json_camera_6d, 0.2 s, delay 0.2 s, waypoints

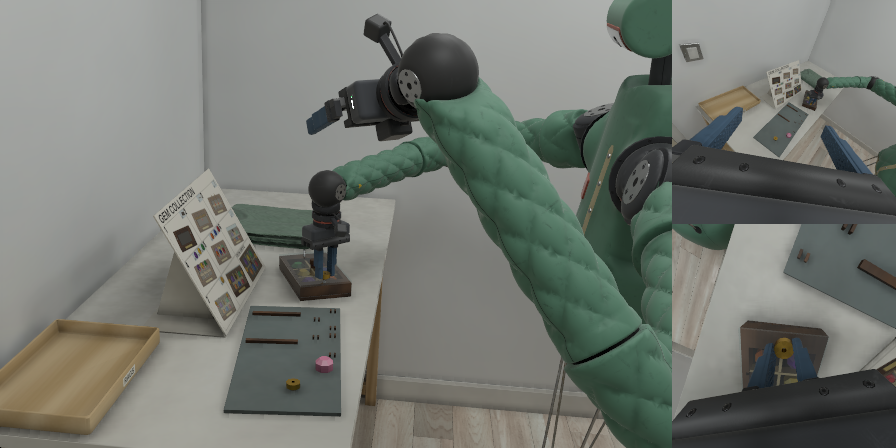R -27 116 1910, -3 95 31, -80 16 -58, 24. L 25 -137 1056, -42 13 90, 89 -14 44, 110. Base. Camera 758, 3 -95 -30
{"right": {"position": [-0.027, 0.116, 1.910], "rotation": [0.597, 0.264, -0.757, -0.801, 0.161, -0.576], "gripper": 0.024}, "left": {"position": [0.025, -0.137, 1.056], "rotation": [-0.181, -0.982, 0.062, 0.890, -0.136, 0.436], "gripper": 0.110}, "base": [0.000, 0.000, 0.000]}

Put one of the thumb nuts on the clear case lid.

{"right": {"position": [-0.027, 0.119, 1.911], "rotation": [0.593, 0.268, -0.759, -0.805, 0.159, -0.572], "gripper": 0.014}, "left": {"position": [0.025, -0.137, 1.056], "rotation": [-0.179, -0.982, 0.062, 0.890, -0.135, 0.436], "gripper": 0.110}, "base": [0.000, 0.000, 0.001]}
